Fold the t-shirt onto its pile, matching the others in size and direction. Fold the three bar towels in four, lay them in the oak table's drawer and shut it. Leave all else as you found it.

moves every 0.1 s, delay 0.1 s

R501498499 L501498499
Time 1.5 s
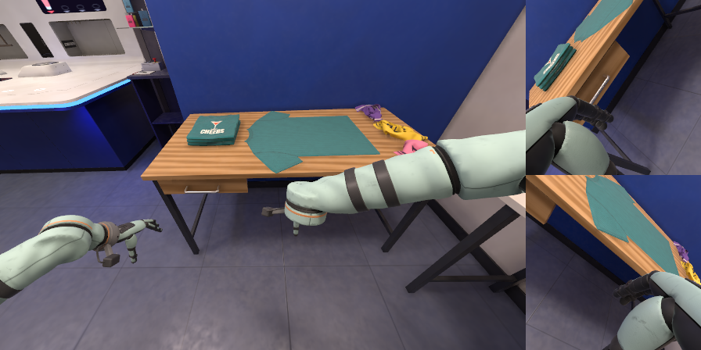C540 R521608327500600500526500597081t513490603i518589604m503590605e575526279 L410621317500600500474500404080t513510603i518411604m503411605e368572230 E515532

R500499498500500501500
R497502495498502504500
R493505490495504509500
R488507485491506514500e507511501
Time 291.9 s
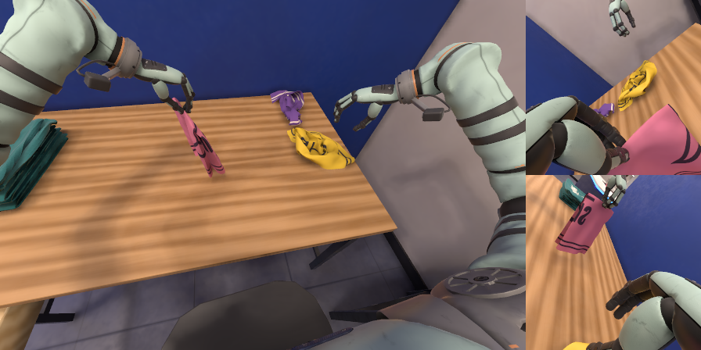C553 R556570343481598508411479541040t512513604i518566605m503566605e617565279 L455562340508600504414509451000t513465603i516452605m503454604e393550269 E485545

B501525562
B501528569
B501530573
B500532576
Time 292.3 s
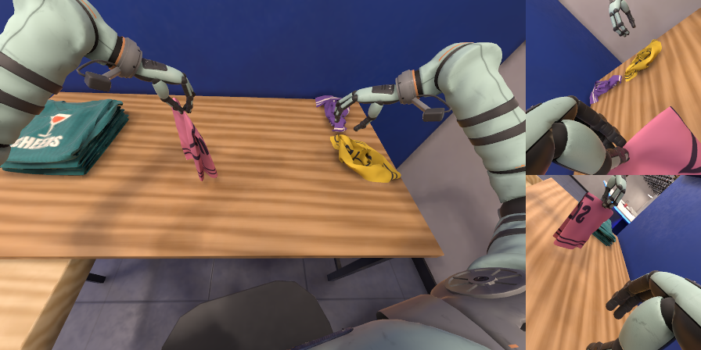C553 R556570343481598508411479541040t512513604i518566605m503566605e616565280 L456562340508600504414509451000t512465603i516452605m503454604e393550268 E485545

B500532578
B501532577
B501531575
B501529571
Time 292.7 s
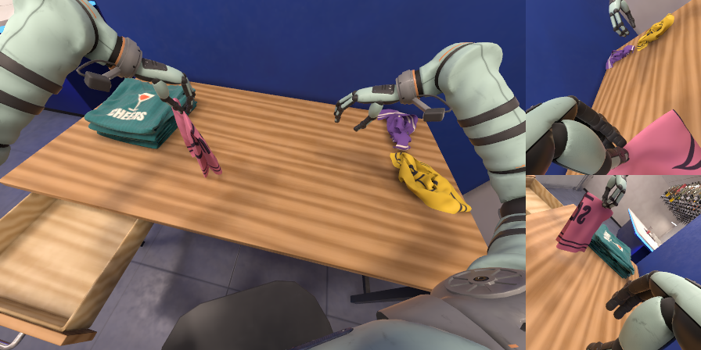C553 R557569343481598508411479541040t512513604i518566605m503566605e618565280 L456562340508600504414509451000t512465603i516452605m503454604e394550268 E485545

B501527566
B501525560
Lt504478489 B501522552
B501518542
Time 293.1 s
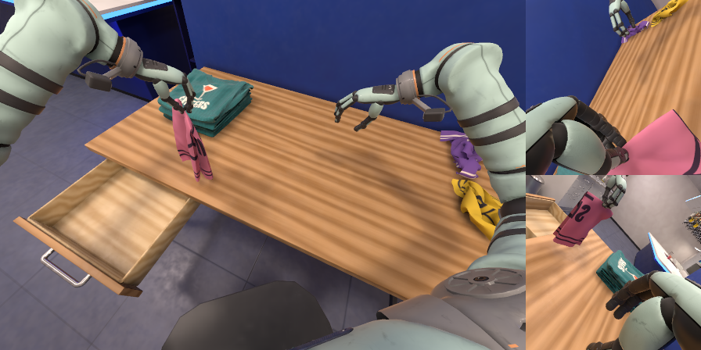C553 R557569343481598508411480541040t512513604i518566605m503566605e619565279 L456562340508600504414509451000t512465603i516452605m503454604e395550270 E485545

B501513533
B500509522
B500505511
hold
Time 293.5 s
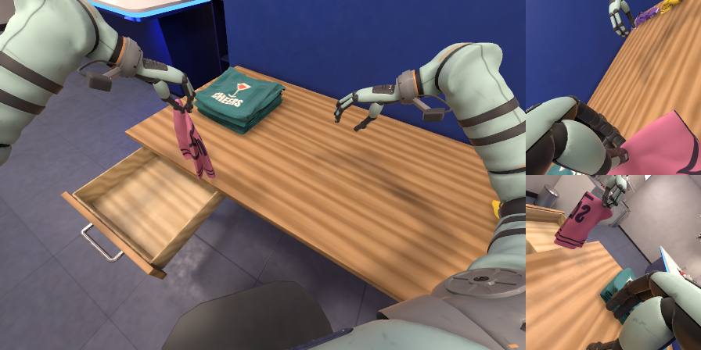C553 R557569343481598508411480541040t512513604i518566605m503566605e621565277 L456562340509600504414510451000t512465603i516452605m503454605e397550272 E485545

hold
hold
hold
hold
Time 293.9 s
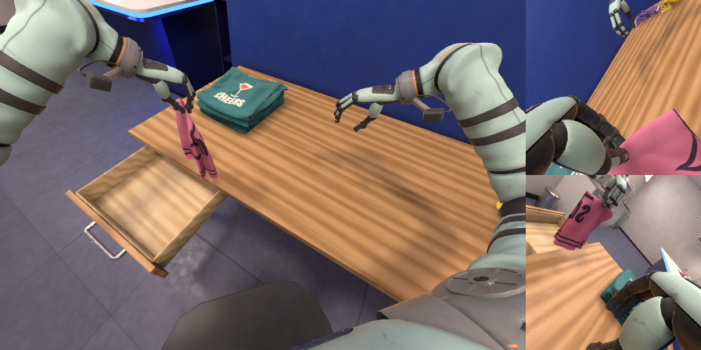C553 R557570343481598508411479541040t512513604i518566605m503566605e620565277 L456562340508600504414509451000t512465603i516452605m503454605e397550272 E485545

hold
hold
hold
hold
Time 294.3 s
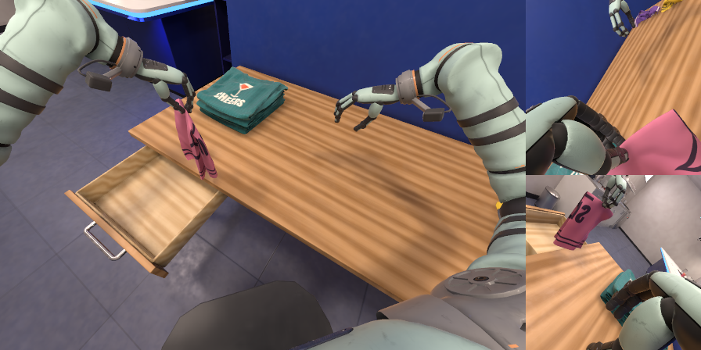C553 R557570343481598508411479541040t512513604i518566605m503566605e621565277 L456562340508600504414509451000t512465603i516452605m503454605e397550272 E485545

hold
hold
hold
hold
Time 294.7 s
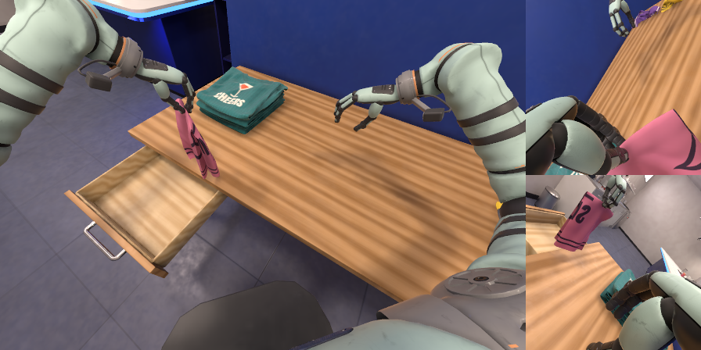C553 R557570343481598508411479541040t512513604i518566605m503566605e621565277 L456562340508600504414509451000t512465603i516452605m503454605e397550272 E485545

hold
hold
hold
hold
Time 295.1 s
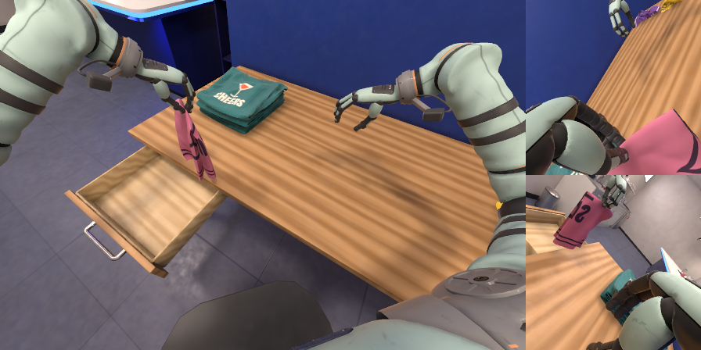C553 R557570343481598508411479541040t512513604i518566605m503566605e621565277 L456562340508600504414509451000t512465603i516452605m503454605e397550272 E485545

hold
hold
hold
hold
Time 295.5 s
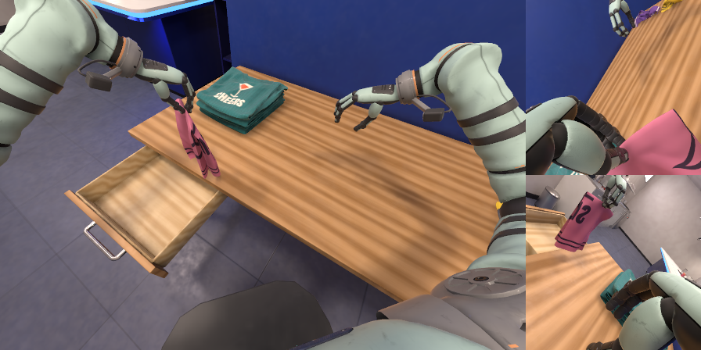C553 R557570343481598508411479541040t512513604i518566605m503566605e621565277 L456562340508600504414509451000t512465603i516452605m503454605e397550272 E485545

hold
hold
hold
hold
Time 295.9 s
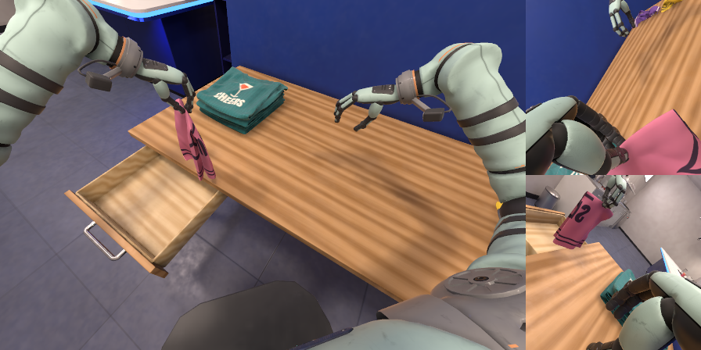C553 R557570343481598508411479541040t512513604i518566605m503566605e621565277 L456562340508600504414509451000t512465603i516452605m503454605e397550272 E485545

hold
hold
hold
hold
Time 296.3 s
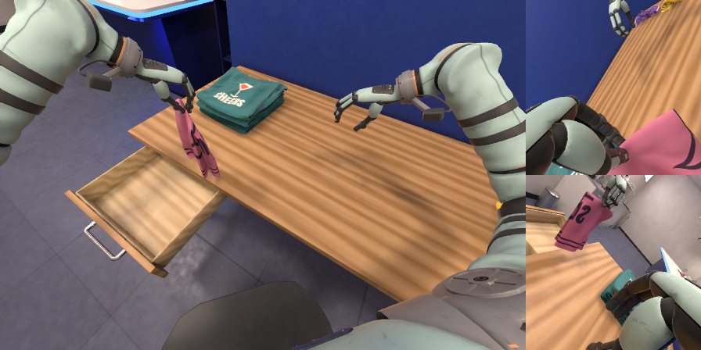C553 R557570343481598508411479541040t512513604i518566605m503566605e621565277 L456562340508600504414509451000t512465603i516452605m503454605e397550272 E485545

hold
hold
hold
hold
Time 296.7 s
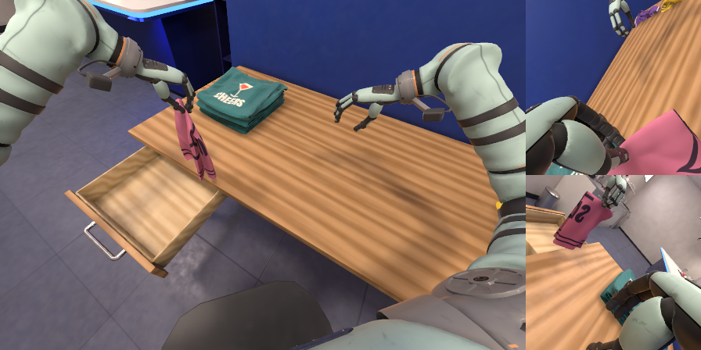C553 R557570343481598508411479541040t512513604i518566605m503566605e621565277 L456562340508600504414509451000t512465603i516452605m503454605e397550272 E485545

hold
hold
hold
hold
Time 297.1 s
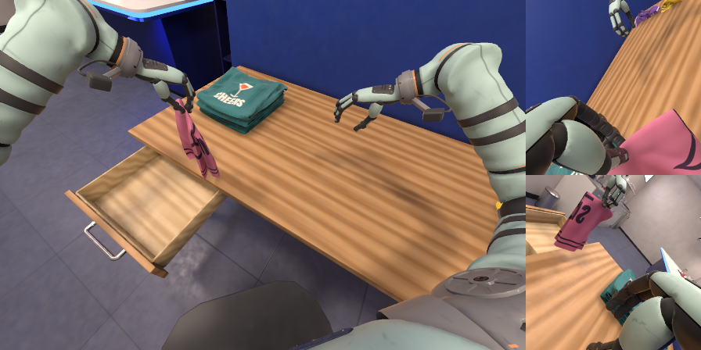C553 R557570343481598508411479541040t512513604i518566605m503566605e621565277 L456562340508600504414509451000t512465603i516452605m503454605e397550272 E485545

hold
hold
hold
hold
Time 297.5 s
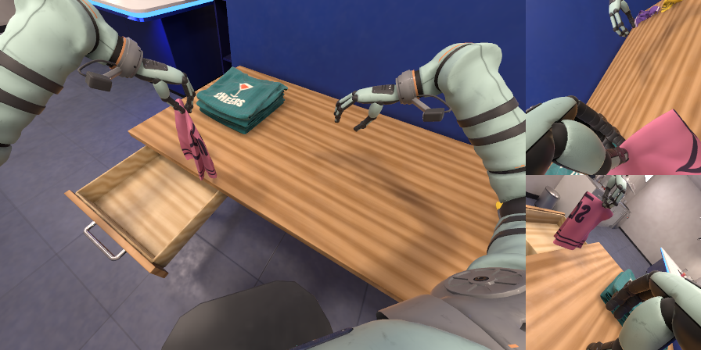C553 R557570343481598508411479541040t512513604i518566605m503566605e621565277 L456562340508600504414509451000t512465603i516452605m503454605e397550272 E485545

hold
hold
hold
L494499497500497500500
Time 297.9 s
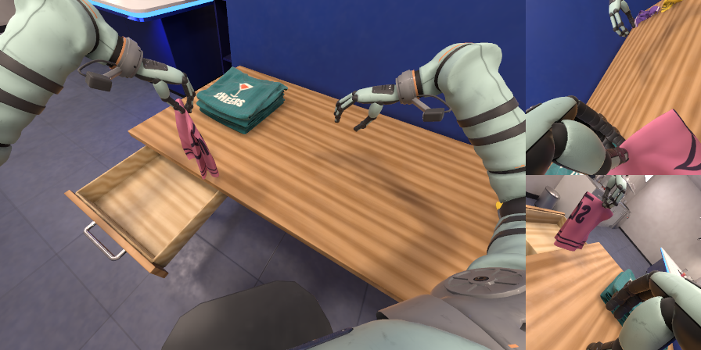C553 R557570343481598508411479541040t512513604i518566605m503566605e621565277 L456562340508600504414509451000t512465603i516452605m503454605e397550272 E485545

L489499496500493500500
L487498495501492500500
L485498495501491499500
L484499495500490499500
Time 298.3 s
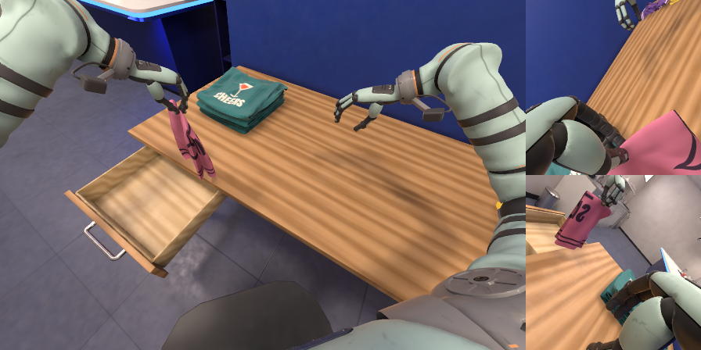C553 R557570343481598508411479541040t512513604i518566605m503566605e621565277 L452562339508600506419510442000t512464603i516452605m503454605e392551268 E485545

L483499495500489500500
L482499495500489500500m501508496
L481499495500488500500
L480499495501487500500
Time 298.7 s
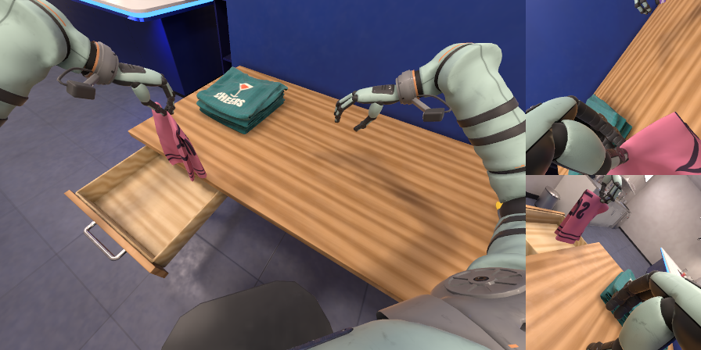C553 R557570343481598508411479541040t512513604i518566605m503566605e621565277 L444562338507599507430510429000t512464603i516452605m503454605e386550262 E485545

L480499495501487499500
L479498496500487499500
L479499496500486500500
L479500496501485500500
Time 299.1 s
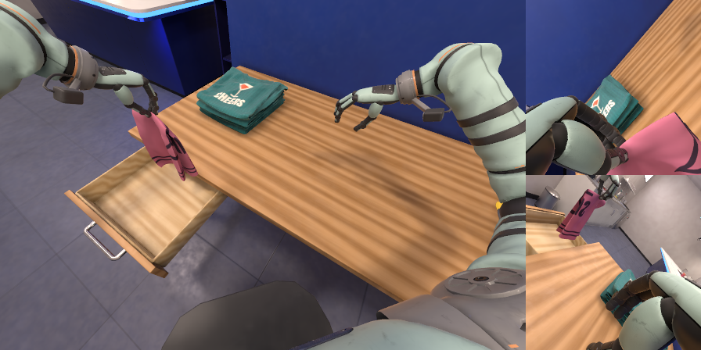C553 R557570343481598508411479541040t512513604i518566605m503566605e621565277 L435563337506599509446511417000t511464603i516452605m503454605e381549256 E485545

L478499497501485500500
L477499497500485500500i500518492
L477500498500484500500
L477500498501484500500
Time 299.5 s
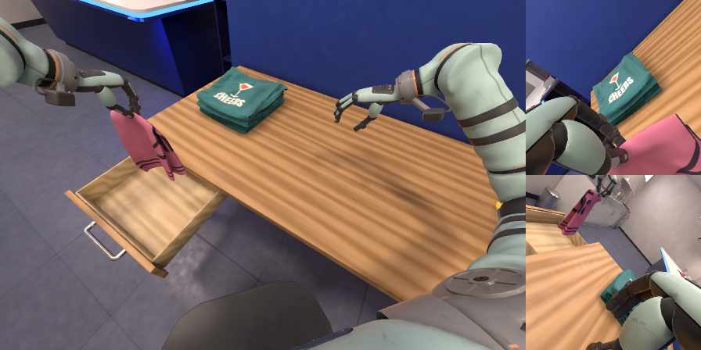C553 R557570343481598508411479541040t512513604i518566605m503566605e621565277 L425563336504599511467512406000t511464603i517453605m503454605e377547250 E485545

L477500499501484500500
L477501499500483500500
L477501499500483500500
L477501499501484501500
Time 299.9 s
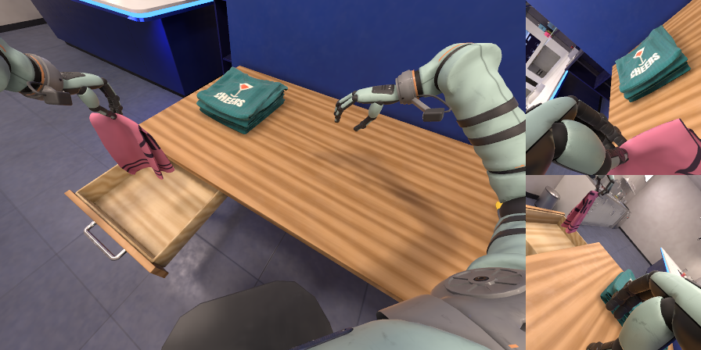C553 R557570343481598508411479541040t512513604i518566605m503566605e621565277 L415564336501599513492513401000t512464603i518453605m503454605e375545246 E485545

L477502500501483501500
L477503501500483500500
L477503502500483500500
L478503502500484501500
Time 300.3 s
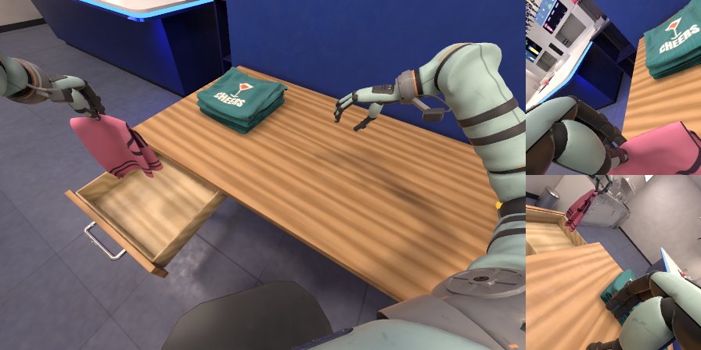C553 R557570343481598508411479541040t512513604i518566605m503566605e621565277 L405566337498599513517513402000t511464603i518453605m503454605e374544245 E485545

L479503503501484501500
L479504503501484501500
L479505504500484500500
L479506505500484500500
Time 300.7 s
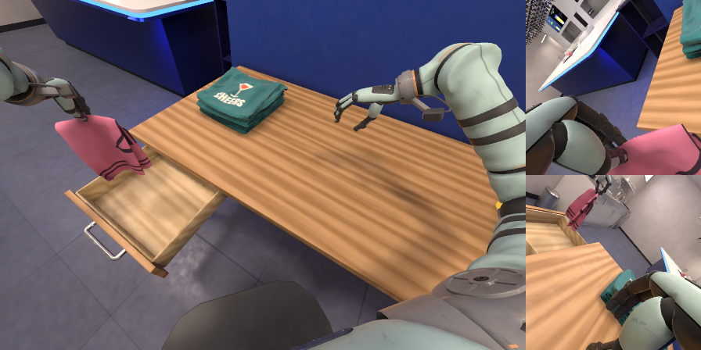C553 R557569343481598508411479541040t512513604i518566605m503566605e621565277 L395568338494599513540514410000t511464603i518453605m503454605e375544246 E485545

L480506507501485501500
L479508509501485501500
L478510509500485500500
L479512510500486500500
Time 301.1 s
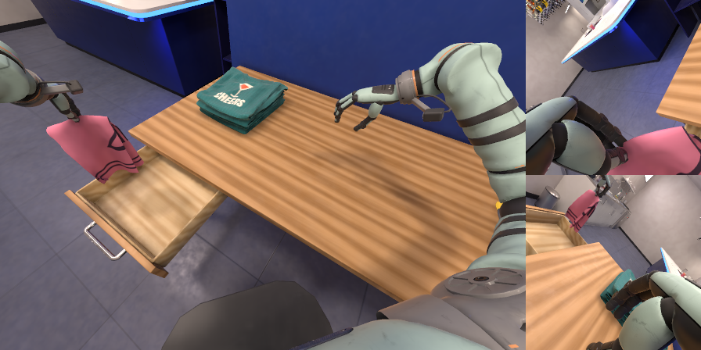C553 R557570343481598508411479541040t512513604i518566605m503566605e621565277 L385572342492599511561514422000t511464603i518453605m503454605e377546250 E485545

L480514510500487501500
L483515508500487501500
L486516506501488501500
L490517505501489501500
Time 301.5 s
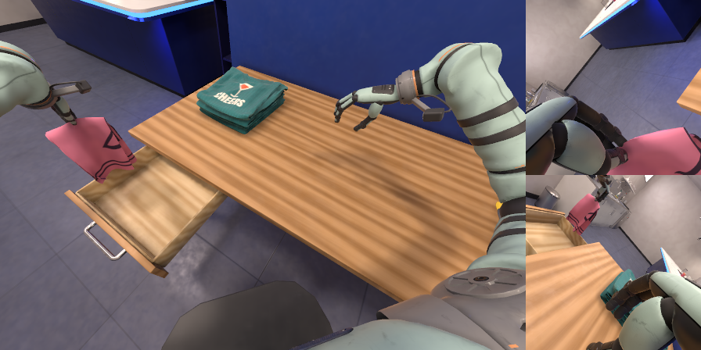C553 R557570343481598508411479541040t512513604i518566605m503566605e621565277 L377579347490599509575514435000t511464603i518453605m503454605e381549255 E485545

L494518503500490500500
L497520501500493500500
L498521500t505478489
L499522499500498500500
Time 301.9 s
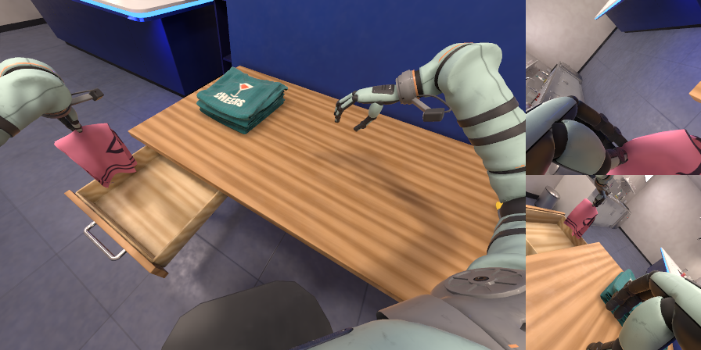C553 R557570343481598508411479541040t512513604i518566605m503566605e621565277 L374588348488599507583514445000t511464603i518453605m503454605e383553258 E485545

L499520499501498500500
L499511499
L500502499
L500499498
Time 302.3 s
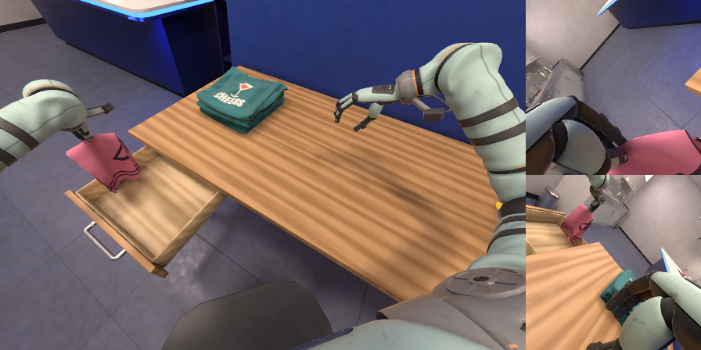C553 R557569343481598508411479541040t512513604i518566605m503566605e621565277 L374595348488599508584514447000t511464603i518453605m503454605e384556258 E485545

hold
hold
hold
hold
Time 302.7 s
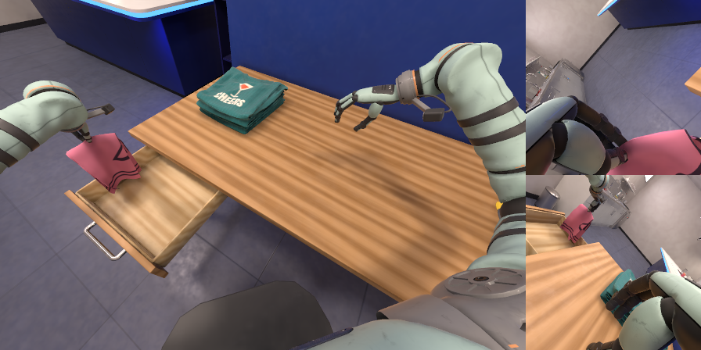C553 R557570343481598508411479541040t512513604i518566605m503566605e621565277 L374595348488599508583514447000t511464603i518453605m503454605e384556258 E485545

hold
hold
hold
hold
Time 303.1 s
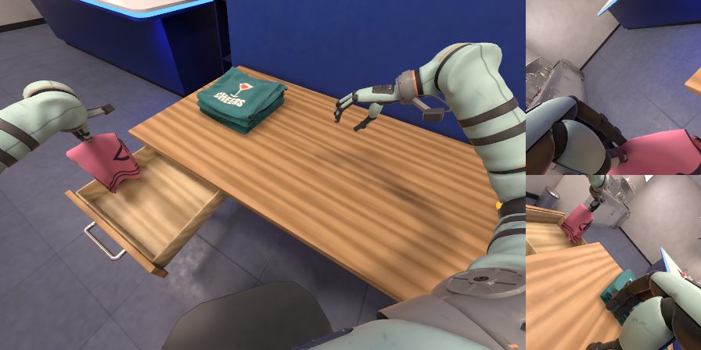C553 R557570343481598508411479541040t512513604i518566605m503566605e621565277 L374595348488599508583514447000t511464603i518453605m503454605e384556258 E485545

hold
hold
hold
hold
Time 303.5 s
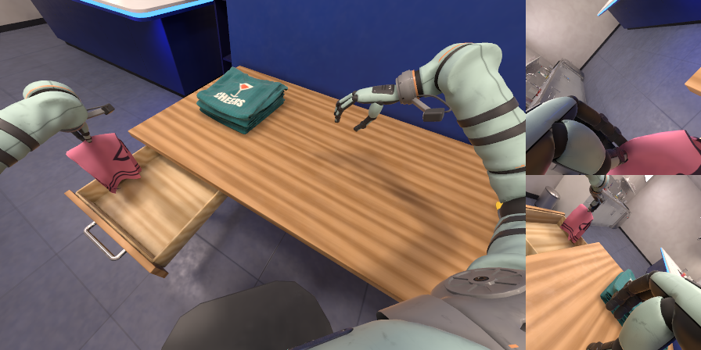C553 R557570343481598508411479541040t512513604i518566605m503566605e621565277 L374595348488599508583514447000t511464603i518453605m503454605e384556258 E485545

hold
L502504498500499500500
L504510496
L506513495
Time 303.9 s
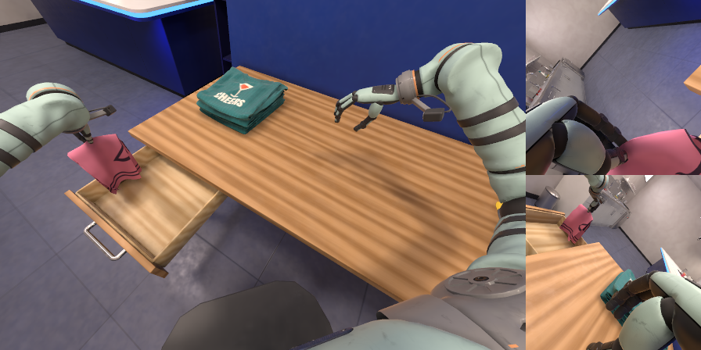C553 R557570343481598508411479541040t512513604i518566605m503566605e621565277 L375598348488599508584514447000t511464603i518453605m503454605e384557258 E485545

L507514494
L509514493
L511513492
L514512490
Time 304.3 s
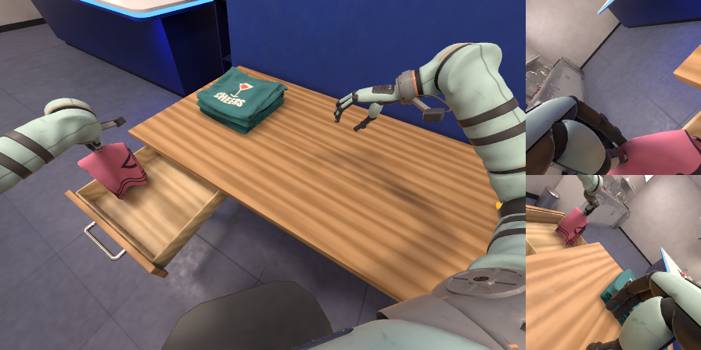C553 R557569343481598508411479541040t512513604i518566605m503566605e621565277 L379605345488599508584514447000t511464603i518453605m503454605e384561257 E485545

L516513488500500500500
L518512487
L520513486500500501500
L520514486
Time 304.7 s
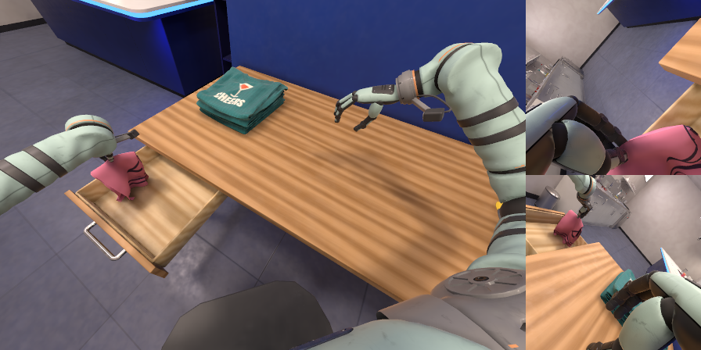C553 R557570343481598508411479541040t512513604i518566605m503566605e621565277 L387611340487599508584515447000t511464603i518453605m503454605e383565255 E485545

L520515486
L520515487501500500500e503508500
L519517487
L519517487
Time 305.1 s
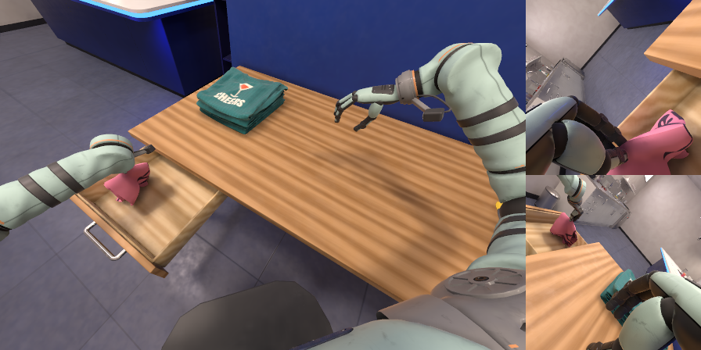C553 R557570343481598508411479541040t512513604i518566605m503566605e621565277 L396619335486599509583516447000t511464603i518453605m503454605e384569253 E485545

L519517487
L519518487500500501500
L519518487
L518518487
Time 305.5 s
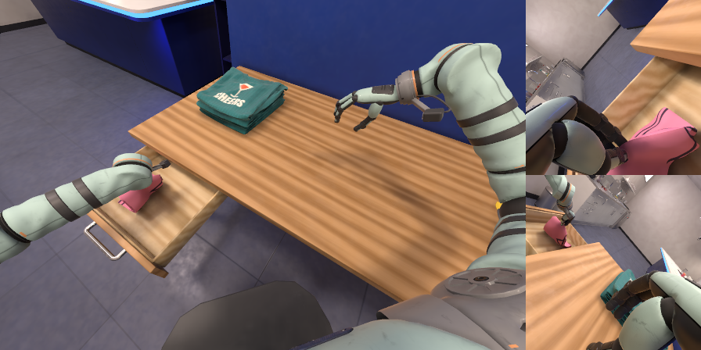C553 R557570343481598508411479541040t512513604i518566605m503566605e621565277 L404627330485598509583517447000t511464603i518453605m503454605e386575253 E485545

L517518487
L517518488501500501500
L516517489e509512502
L515516490501500501500e509511502
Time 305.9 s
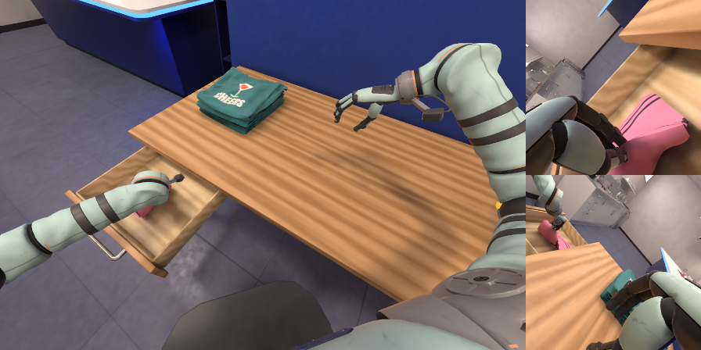C553 R557570343481598508411479541040t512513604i518566605m503566605e621565277 L412636325484598510583519448000t511464603i518453605m503454605e390581253 E485545

L514517490e509512501
L513517490500500501500
L511515491
L510514492
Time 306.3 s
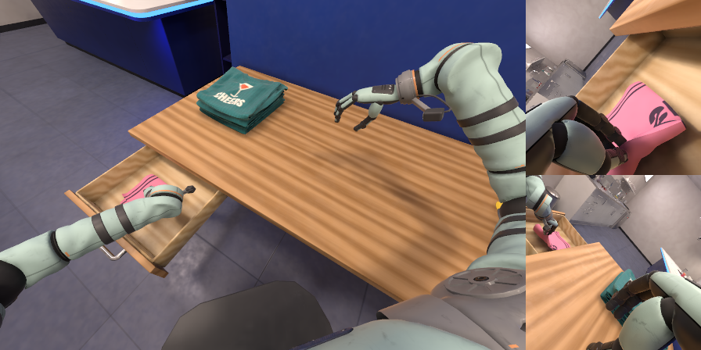C553 R557569343481598508411479541040t512513604i518566605m503566605e621565277 L418643321483598511583520448000t511464603i518453605m503454605e393587252 E485545

L509513493501500500500
L508511494
L507510495
L504506496
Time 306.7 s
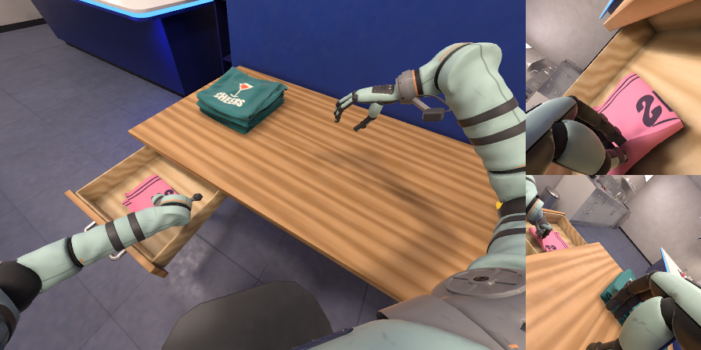C553 R557569343481598508411479541040t512513604i518566605m503566605e621565277 L422649319483598511583521448000t511464603i518453605m503454605e396591252 E485545

hold
hold
hold
L498498500t504480491i499515493m501507497
L497498500t503490496i499508496m501503498
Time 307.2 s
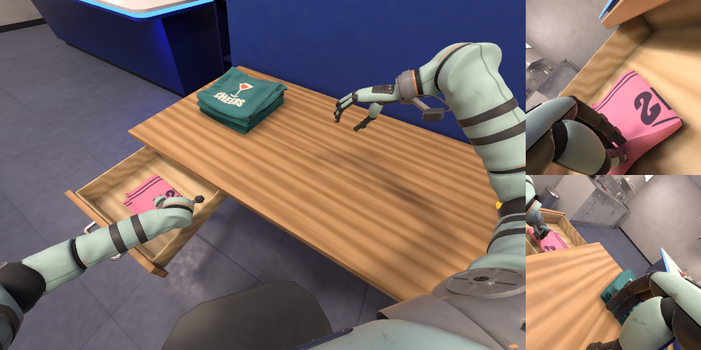C553 R557570343481598508411479541040t512513604i518566605m503566605e621565277 L422650319483598511583521448000t511464603i518453605m503454605e396591251 E485545

L497498500t502505501i500497500m501496500
L497498501t502506501m500497500
L497498501t502513501i500491500m500492500
L497498500t501508501i500496500m500497500
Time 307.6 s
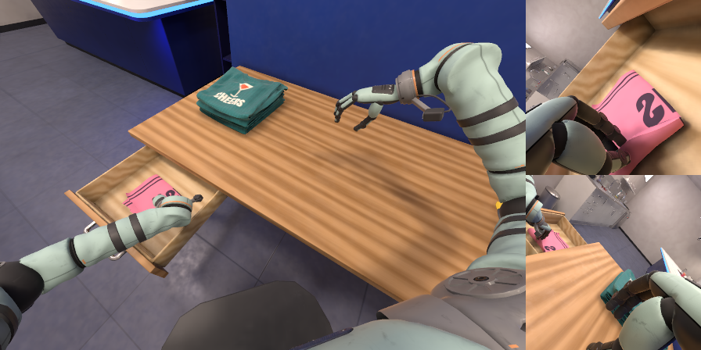C553 R557570343481598508411479541040t512513604i518566605m503566605e621565277 L421649319483598511583521448008t513470604i518450605m503450605e396590252 E485545

L497498500t500509500i500493500m500493500
L499497499t500505500i500495500m500495500
L509497493
L520496486
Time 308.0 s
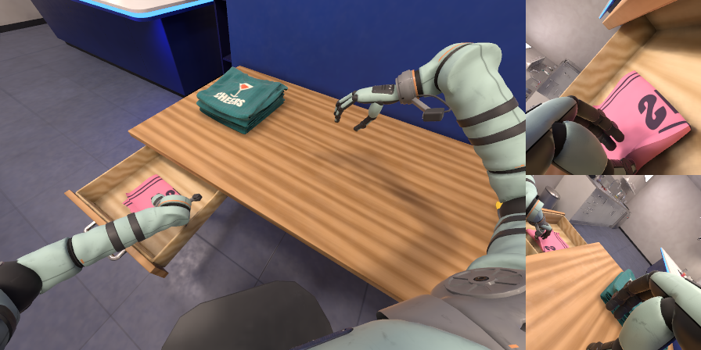C553 R557570343481598508411479541040t512513604i518566605m503566605e621565277 L422649318483598511583521448023t513478604i518443605m503443605e396591251 E485545

L521491486500501500500e511517492
L518485489500502500500t500502500i500499500m500498500e511519488
L513473492500504501500e509517487
L509462495500506501500t500502500i500498500m500498500
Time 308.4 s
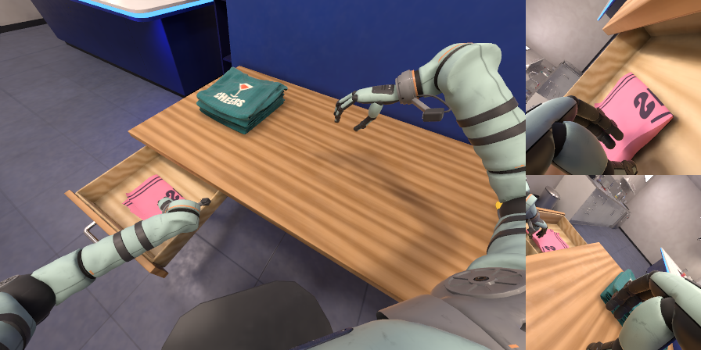C553 R557570343481598508411479541040t512513604i518566605m503566605e621565278 L430642314483598512581521445026t513480604i518442605m503441605e400599246 E485545

L506457498500509500500
L505457501500512500500t500502500i500497500m500498500
L504459502499515500500e485481508
L504461503499517499500t500503500i500498500m500498500e481474510
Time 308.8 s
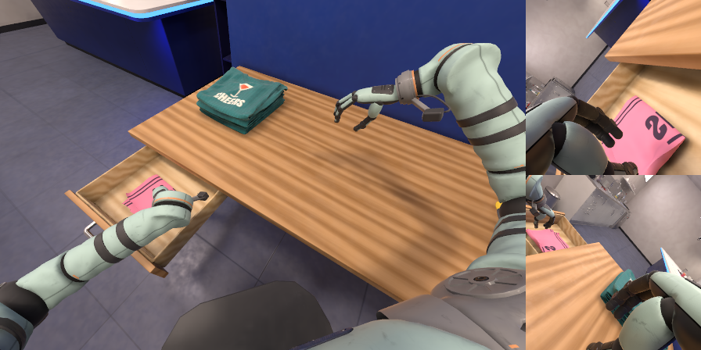C553 R557570343481598508411479541040t512513604i518566605m503566605e621565278 L433624314486598514570520431030t513482604i518439605m503439605e396595247 E485545

L505462504499517499500e481472509
L505462505499518499500t500503500i500498500m500498500
L506463505499519499500
L507465506499519499500i500498500m500498500
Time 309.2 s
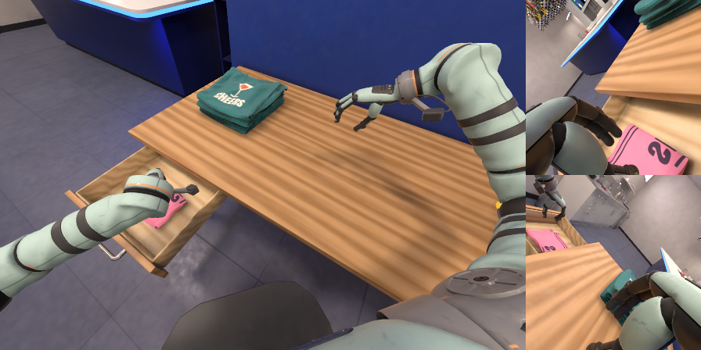C553 R557570343481598508411479541040t512513604i518566605m503566605e621565278 L436608317491598516548518414034t513484604i518437605m503437605e388583250 E485545

L509467508499518500500
L513468510500517500500t500501500
L516471512500517499500m500499500
L519472513500517499500t500501500i500499500m500499500
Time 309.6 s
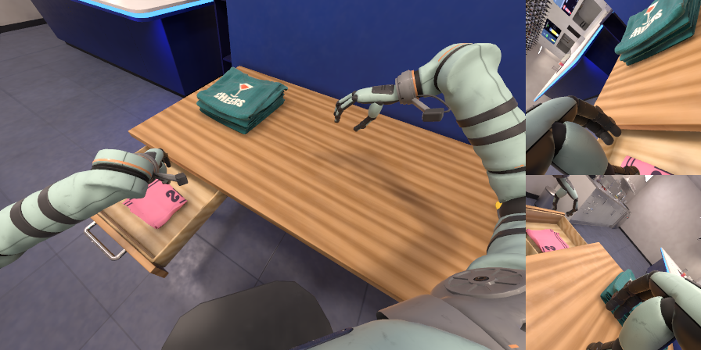C553 R557570343481598508411479541040t512513604i518566605m503566605e621565278 L441594322495598517523518404036t512485604i518436605m503436605e386574254 E485545

L522474514500516499500
L522477515500515500500t500501500m500499500
L522479515500514500500
L522481515501512499500t500501500i500499500
